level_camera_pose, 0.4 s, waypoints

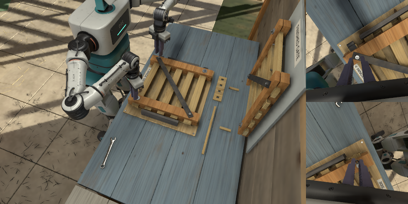R -96 905 690, 0 100 0, -54 0 84, 12. L 39 905 1032, 0 100 0, 71 0 -70, 23. Base. Camera 1023, 0 81 58, 100 0 0
R476726423500600500446500584012 L510726508500600500571500430023 B500500500

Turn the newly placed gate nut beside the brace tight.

R478729427500600500446500584000 L510730508
